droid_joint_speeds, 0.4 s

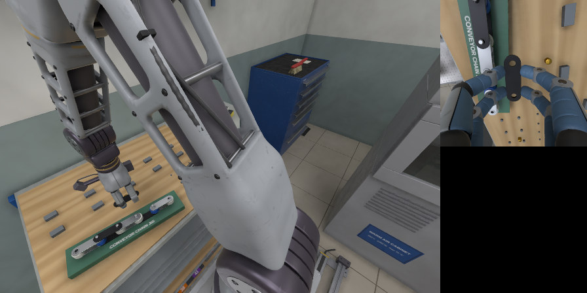R joints -10 26 125 0 28 19, 690 79 106, 2 0 -100, 99 -15 2, 19, tips 18 -18 146, 18 17 146, -18 17 147, -18 -18 146. Torso joints 464. Base. Camera 242 127 604, 51 -57 -65, -74 -67 0

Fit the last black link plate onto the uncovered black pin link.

[0.06, -0.07, 0.36, 0.01, -0.27, 0.03, 0.97, 0.000, 0.000, 0.000, 0.000, 0.000, 0.000, 0.000, 0.000, 0.000, 0.000, 0.000, 0.000, 0.000, 0.000, 0.000, 0.000]
